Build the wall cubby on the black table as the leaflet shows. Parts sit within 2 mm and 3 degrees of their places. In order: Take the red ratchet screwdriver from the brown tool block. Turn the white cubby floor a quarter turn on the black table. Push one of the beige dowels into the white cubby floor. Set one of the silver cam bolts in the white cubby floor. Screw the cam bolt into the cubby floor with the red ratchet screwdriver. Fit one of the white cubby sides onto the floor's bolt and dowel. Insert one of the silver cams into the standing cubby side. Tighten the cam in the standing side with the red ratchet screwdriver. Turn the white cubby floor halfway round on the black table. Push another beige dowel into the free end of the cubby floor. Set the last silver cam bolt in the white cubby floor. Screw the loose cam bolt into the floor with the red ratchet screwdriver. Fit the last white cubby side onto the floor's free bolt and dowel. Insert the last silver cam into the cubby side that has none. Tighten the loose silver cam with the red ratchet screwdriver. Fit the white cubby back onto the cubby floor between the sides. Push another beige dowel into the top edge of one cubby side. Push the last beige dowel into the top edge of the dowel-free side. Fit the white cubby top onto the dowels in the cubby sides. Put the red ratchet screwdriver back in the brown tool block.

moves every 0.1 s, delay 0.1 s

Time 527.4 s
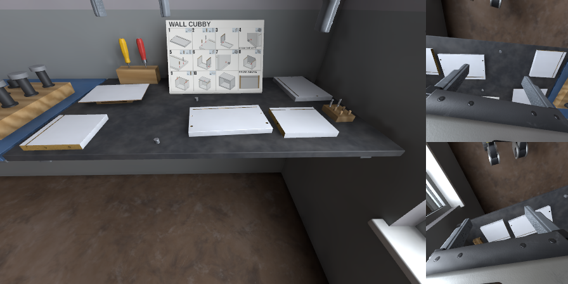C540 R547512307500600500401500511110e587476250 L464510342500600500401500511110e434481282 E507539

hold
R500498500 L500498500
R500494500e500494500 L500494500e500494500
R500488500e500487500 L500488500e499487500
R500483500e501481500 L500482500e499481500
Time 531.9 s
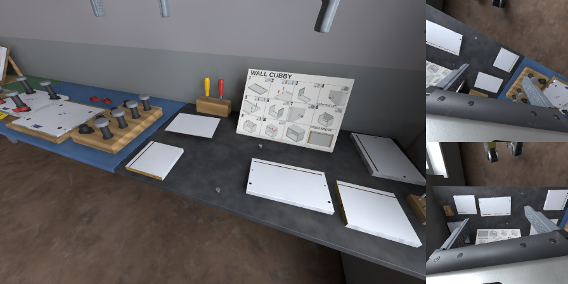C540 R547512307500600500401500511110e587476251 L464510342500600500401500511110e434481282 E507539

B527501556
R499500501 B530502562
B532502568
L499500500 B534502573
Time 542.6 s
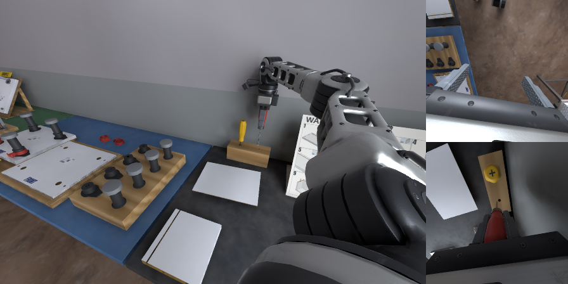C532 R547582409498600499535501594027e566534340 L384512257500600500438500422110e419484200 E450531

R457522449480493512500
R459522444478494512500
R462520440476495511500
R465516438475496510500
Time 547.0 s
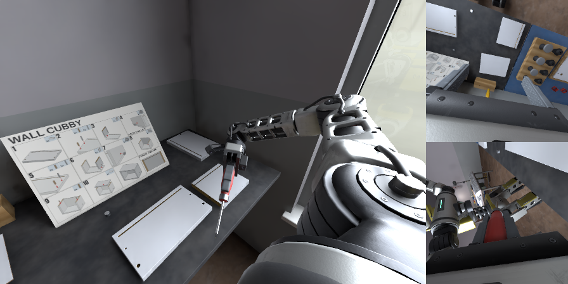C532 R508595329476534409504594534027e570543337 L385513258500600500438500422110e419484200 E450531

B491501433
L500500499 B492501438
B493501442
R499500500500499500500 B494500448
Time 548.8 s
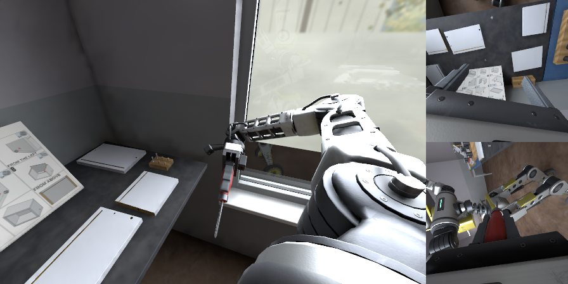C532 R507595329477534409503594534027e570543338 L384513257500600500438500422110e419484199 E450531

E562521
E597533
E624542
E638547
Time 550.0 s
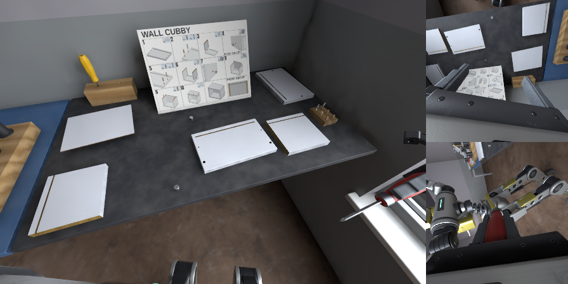C551 R588588282412534466530594517027e631536236 L459505342500600500400500506110e432477280 E505550

hold
hold
L498518499499503503500e490505503
L496538499498507507500e481512507
L496554499497510509500e479516510
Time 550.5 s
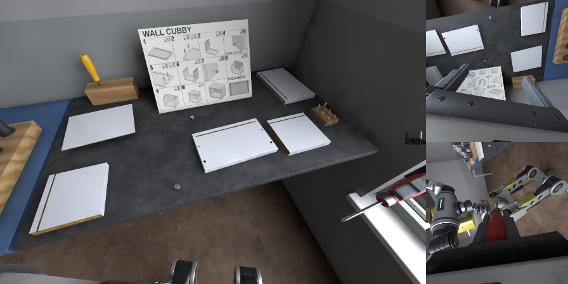C551 R588588282412534467530594517027e631536236 L459510342497600499401497510110e430478281 E505550

L497562499497512510500e483518513
L500566499498513511500e488520516
L503566500498514510500e494521518
L506565500498514509500e498525521
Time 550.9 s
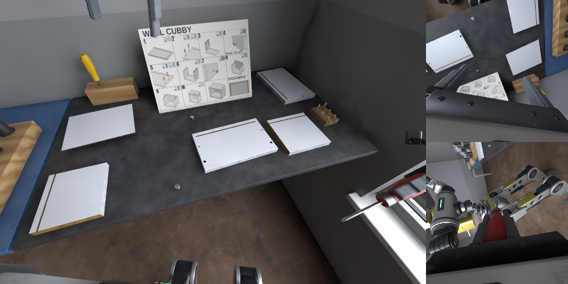C551 R588588282412534467530594517027e631536236 L458537341481598497405483527110e423485286 E505550

L509564500498514507500
L513563501498514505500e505530522
L517562500498514503500e509532522
L522562499498512500500e513530520
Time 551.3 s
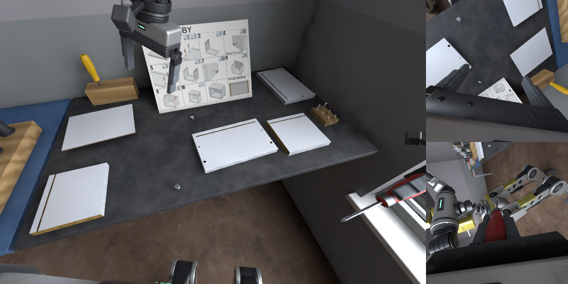C551 R588588282412534467530594517027e631536236 L462561341472596499414475545110e424497295 E505550

L528561498498511497500
L534558496498509494500
L538555494498508491500
L544551492499506487500
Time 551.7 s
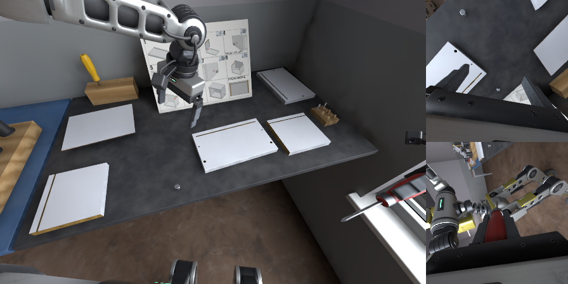C551 R588588282412534467530594517027e631536236 L475590340476597500422481560110e430510303 E505550

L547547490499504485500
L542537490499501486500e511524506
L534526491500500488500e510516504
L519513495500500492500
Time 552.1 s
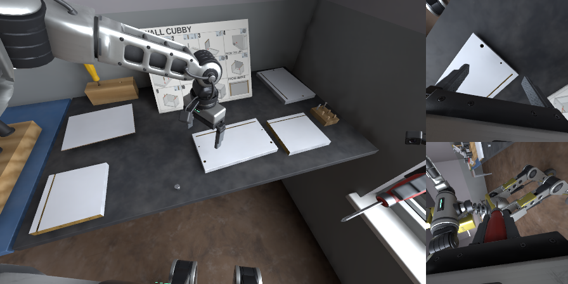C551 R588587282412534467530594517027e631536236 L493608337495600500423497564110e436522308 E505550

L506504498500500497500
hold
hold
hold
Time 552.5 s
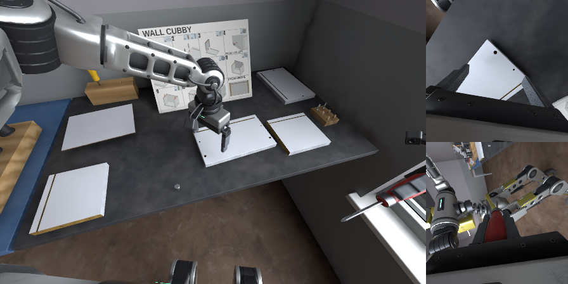C551 R588588282412534467530594517027e631536236 L497610336500600500423500564110e437524308 E505550

hold
L500500510
L501500520
L501500525
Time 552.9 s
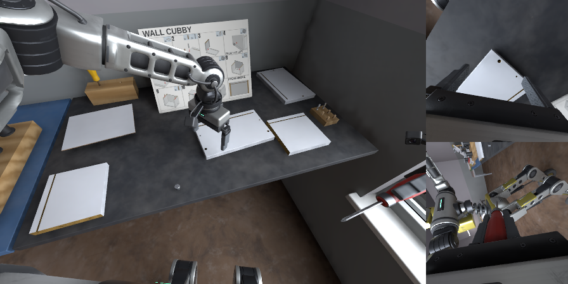C551 R588588282412534467530594517027e631536236 L497610339500600500423500564110e438525308 E505550

L500500523
L500500514
hold
L500500501
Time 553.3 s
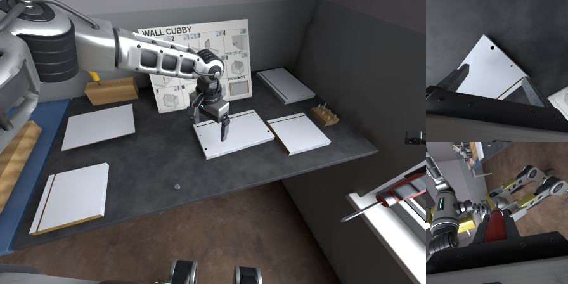C551 R588588282412534467530594517027e631536236 L496610346500600499423500564110e441528309 E505550

hold
L500502501
L500514503500499500500
L500525506
L500526506
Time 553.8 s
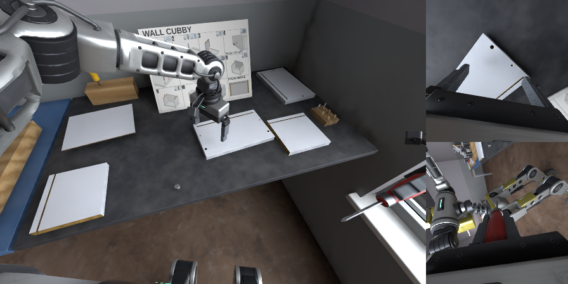C551 R588588282412534467530594517027e631536236 L497612347500600500423500563110e442530309 E505550

L500520503
L500517498501498500500
L500515493501496500500
L500516480499491500500
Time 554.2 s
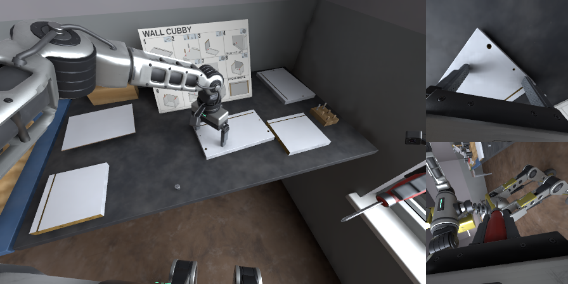C551 R588587282412534467530594517027e631536236 L497620349500600500422500562109e444535310 E505550

L500516466499485501500
L498516459498481501500e492492499
L498516458498480501500
L501516459498478501500
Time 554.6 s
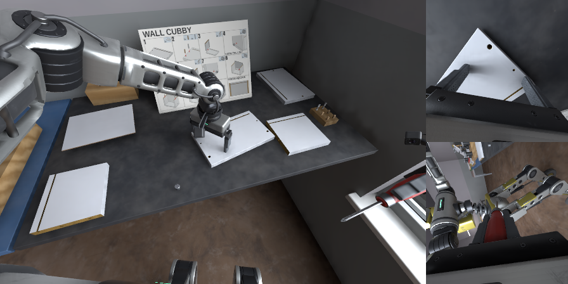C551 R588588282412534467530594517027e631536237 L498620340501600502412500547109e441531310 E505550

L504516461498477501500
L509516466497476501500
L515516471497475501500
L520516476498474500500
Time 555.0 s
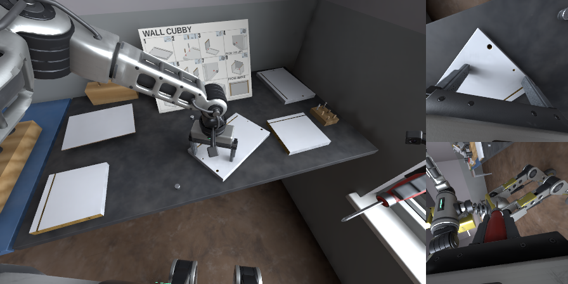C551 R588587282412534467530594517027e631536237 L501620326500600502401500516109e442527309 E505550

L521516479498474500500
L523516481498474500500
L524516483498473500500
L524516485498473500500e526508498
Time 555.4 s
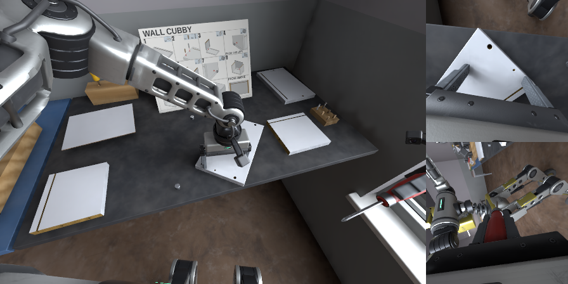C551 R588587282412534467530594517027e631536236 L510620319500600501402500481109e450526309 E505550

L524516486499474500500
L525516488499474500500
L526516490499474499500
L524516492499475499500
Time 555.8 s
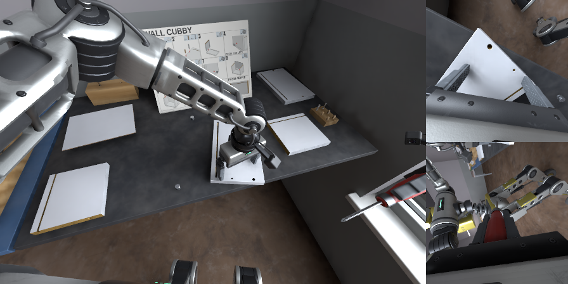C551 R588588282412534467530594517027e631536237 L520620315500600501415500447109e460527308 E505550

L521516493499478499500
L513516495499485500500
hold
hold
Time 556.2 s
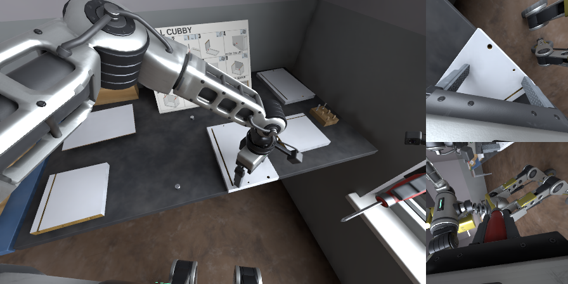C551 R588588282412534467530594517027e631536237 L529620314500600501433500426109e467529307 E505550

hold
L498509498
L498502498
L498491498
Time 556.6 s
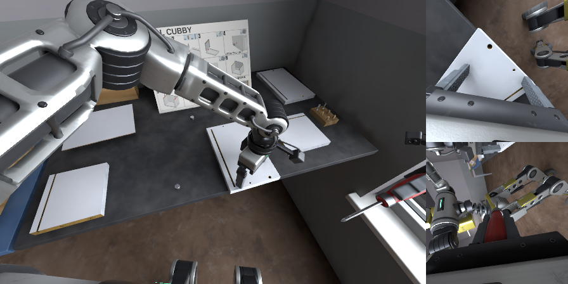C551 R588588282412534467530594517027e631536236 L529620313500600500434500425109e467529306 E505550

L498479499
L500472500
L500475500
L500485500500500500500
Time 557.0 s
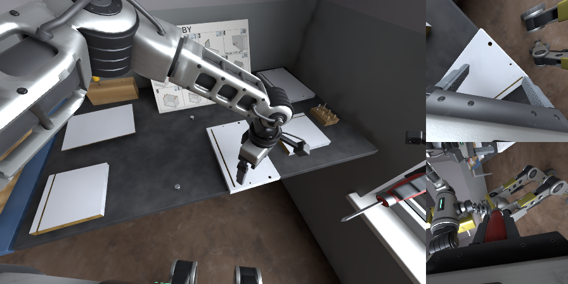C551 R588587282412534467530594517027e631536236 L529612312500600500435500424110e465524306 E505550

hold
L500500500
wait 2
B500500495
B501500485
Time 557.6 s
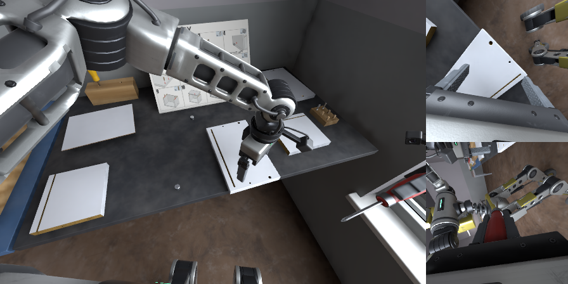C551 R588588282412534467530594517027e631536236 L528609313500600500435500424110e464522306 E505550

B501500473
L501500499 B502500462
R501500499 B502500452
B503500443
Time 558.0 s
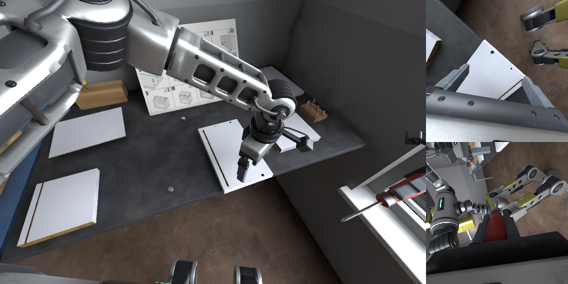C551 R588588282412534467530594517027e631536236 L529609313500600500435500424110e464522306 E505550

B503500436
B503500429
B503500424
L501500500 B504499421
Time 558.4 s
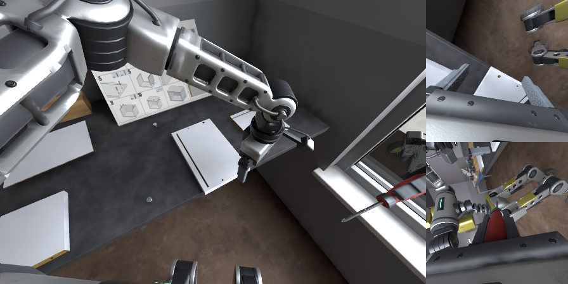C551 R588588282412534467530594517027e631536236 L529609312500600500435500424110e464522306 E505550

R500500499 B504499420
B504500420
B503500421
B503500424
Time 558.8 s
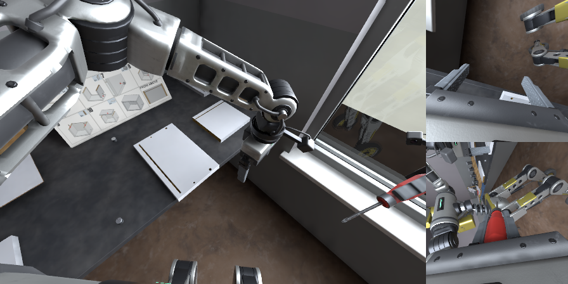C551 R588588281412534467530594517027e631536236 L529609312500600500435500424110e464522306 E505551

B503500428
B503500435
B503500442
R500500501 B502500451
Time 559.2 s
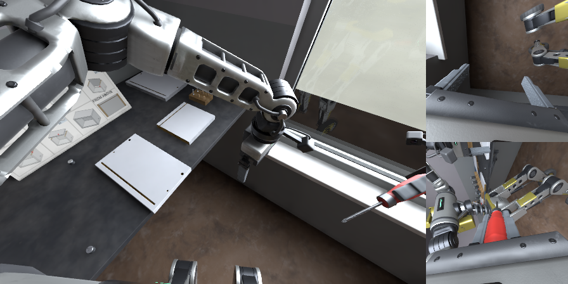C551 R588588281412534467530594517027e632536233 L529609312500600500435500424110e467522307 E505550

L499501500 B502500461
B501500472
B501500482
R499500501 L499500500
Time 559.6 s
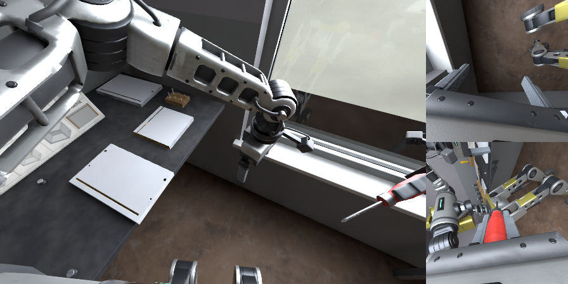C551 R588588282412534467530594517027e631536236 L529609312500600500435500424110e464522306 E505550

hold
hold
hold
hold
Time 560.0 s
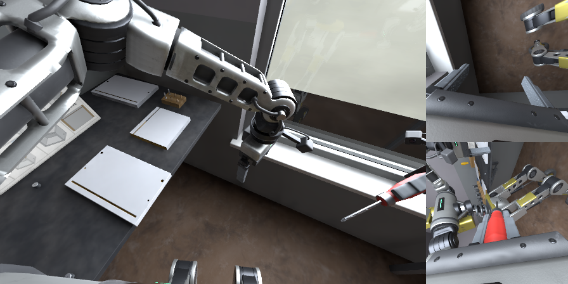C551 R588588282412534467530594517027e631536236 L529609312500600500435500424110e464522306 E505550

L492500514501504498500
L483499530501509495460
L474498543502513492460
L470497549503515491460
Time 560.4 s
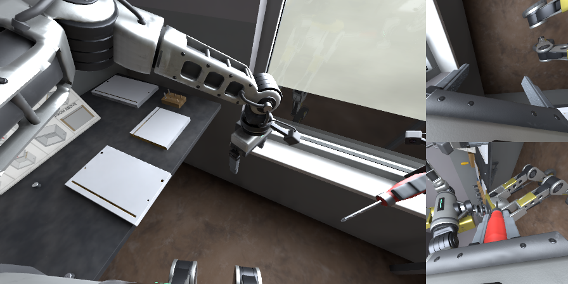C551 R588588282412534467530594517027e631536236 L525609318503600501430503429110e459523307 E505550

L468496551504517490460
L468495549504518490460
L467493546506518490460
L466492544509518491486
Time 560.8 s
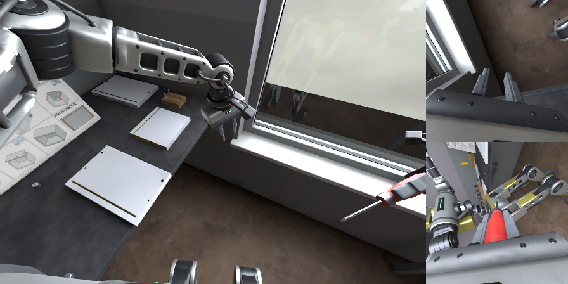C551 R588588282412534467530594517027e631536236 L512607339518598504416517448031e441527309 E505550

L462490544513518492500
L458489544517518494500
L454489546522514499500e465497489
L452492547527510504500e472493490
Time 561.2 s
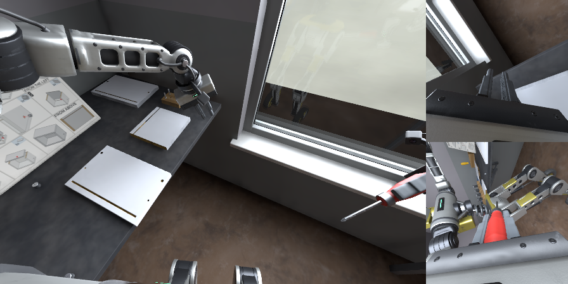C551 R588588282412534467530594517027e631536236 L495603357531594515409534475017e424531306 E505550

L452498549529505511500e485491494
L454504551527499517500e500493499
L459508554524496520500
L464511553520495520500
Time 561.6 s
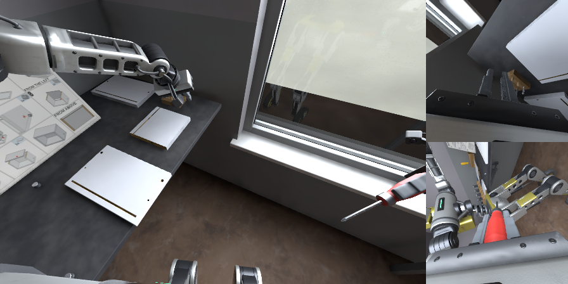C551 R588587282412534467530594517027e631536236 L472602381516584551402521496017e417528303 E505550

L472512545514495516500
L480509534509495512500
L490505518505497507500
Le503506501
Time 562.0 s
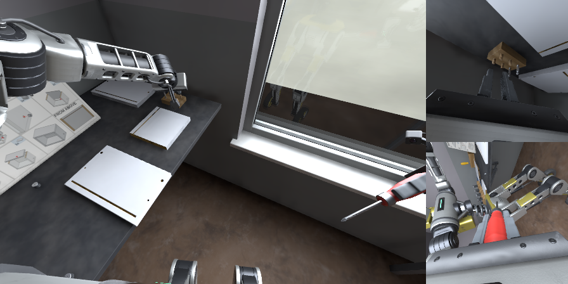C551 R588587282412534467530594517027e631536236 L461606398495575566400501492017e427533307 E505550

L500500501
hold
hold
L501500499
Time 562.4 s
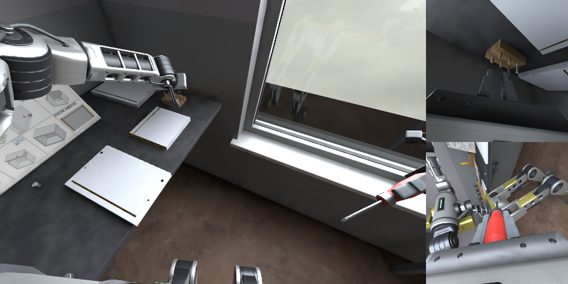C551 R588587282412534467530594517027e631536236 L460607398494574567400500491017e428534307 E505550

hold
L500505500
L500514500
L500519500
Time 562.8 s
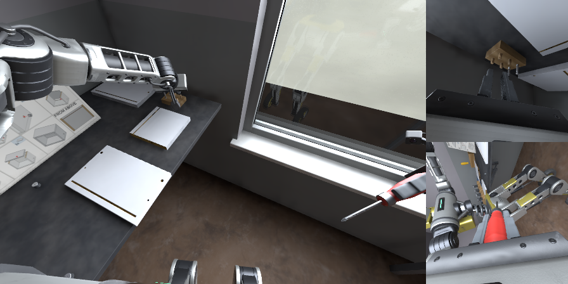C551 R588587282412534467530594517027e631536236 L460607398494574567400500491017e428535307 E505550

L500517500
L500513500
L500512500
L500509500
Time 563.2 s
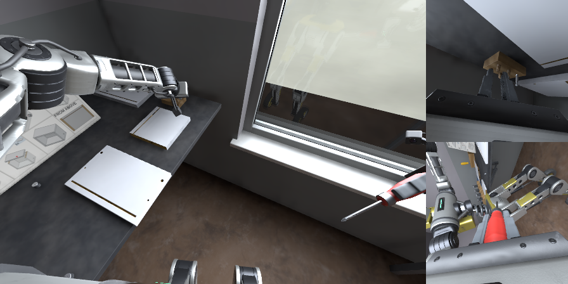C551 R588587282412534467530594517027e631536236 L461614398494574567400500491017e430539307 E505550

L500505500
hold
hold
L500500500500500500483
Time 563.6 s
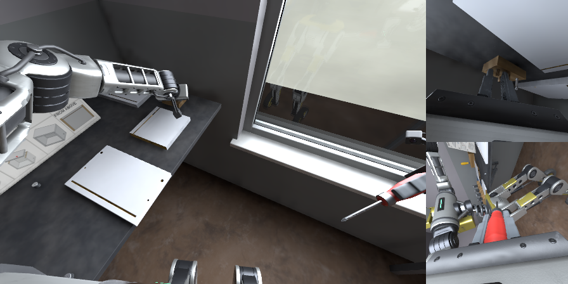C551 R588587282412534467530594517027e631536236 L460617398494574567400500491017e431541307 E505550

hold
hold
hold
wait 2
L500493500
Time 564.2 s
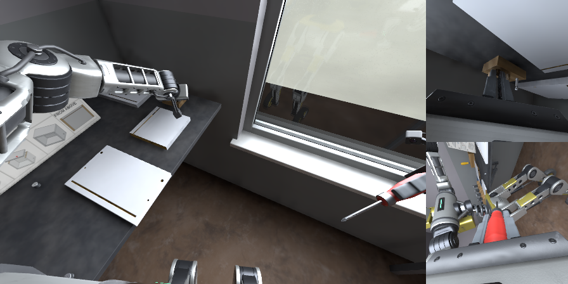C551 R588587282412534467530594517027e631536236 L461617398494574567400500491006e431541307 E505550

L500485500
L500477500
L502475495499497500500
L508482475492487498500
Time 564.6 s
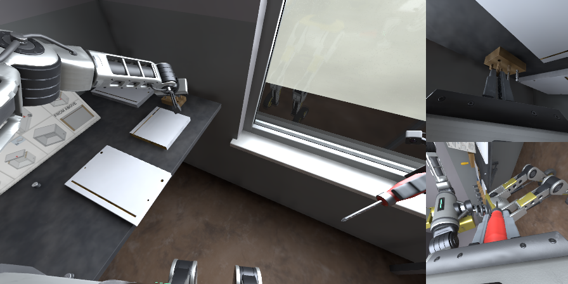C551 R588587282412534467530594517027e631536236 L461610398494574567400500491006e429537307 E505550

L514493453486476495500
L519501438484469496500
L521504431484466498500
L520503427487466501500
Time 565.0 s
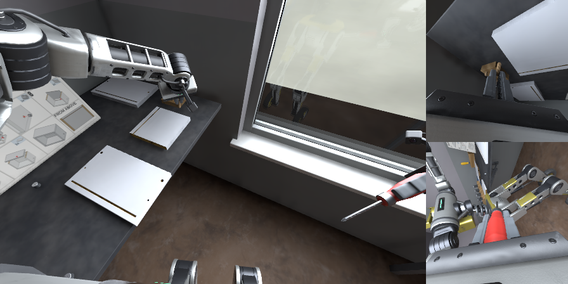C551 R588587282412534467530594517027e631536236 L467607378478586547410501457006e430530307 E505550

L517503426490468503500e519491502
L513502426493471505500
L508501426496473507500
L501501426499475508500
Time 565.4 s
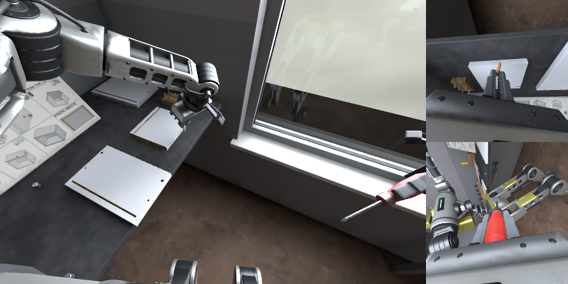C551 R588588282412534467530594517027e631536236 L474608347459589522437490423006e437527309 E505550

L494500428503478509500
L484500432508482510500
L476501437511486510500
L472501450512490508500
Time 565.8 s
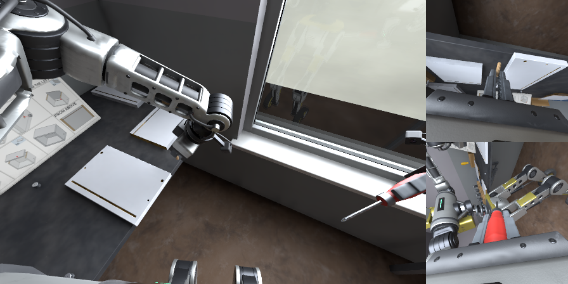C551 R588588282412534467530594517027e631536236 L470608318443581514463491407006e440527309 E505550

L474501464511494506500
L483501481506497503500
L494501493502498501500
hold
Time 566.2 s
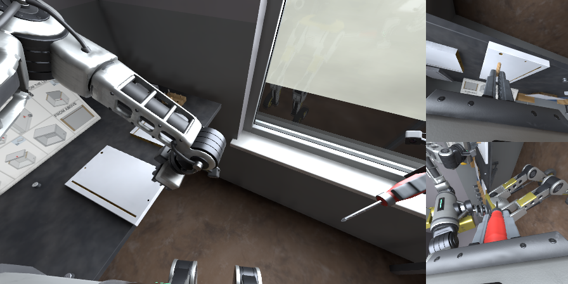C551 R588588282412534467530594517027e631536236 L462608305436575519471500404006e439527309 E505550

hold
L500508500
L500514500
L500513500
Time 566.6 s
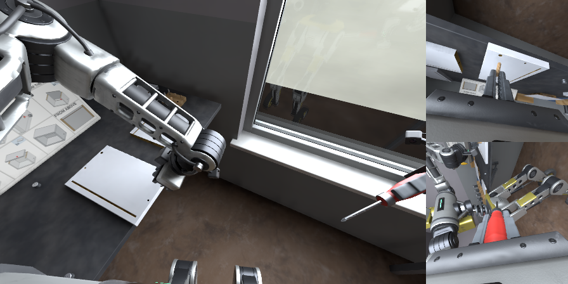C551 R588588282412534467530594517027e631536236 L462610305436574519472500404006e439528309 E505550

L500509500
L500507500
L500505500
L500505500
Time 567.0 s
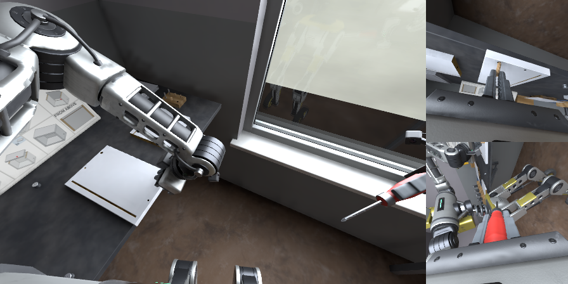C551 R588588282412534467530594517027e631536236 L462614305436574519472500404006e440531309 E505550

L500504500
L500503500
hold
hold
hold
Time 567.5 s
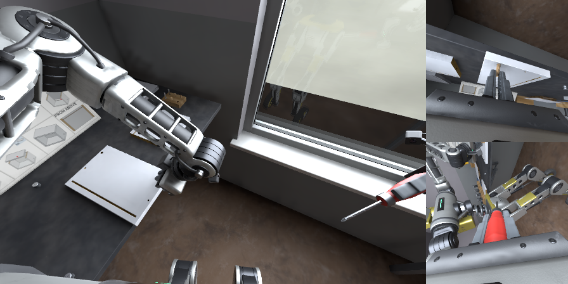C551 R588588282412534467530594517027e631536236 L462615305436574519472500404006e441532309 E505550

hold
L500501500500500500511
hold
L500499500
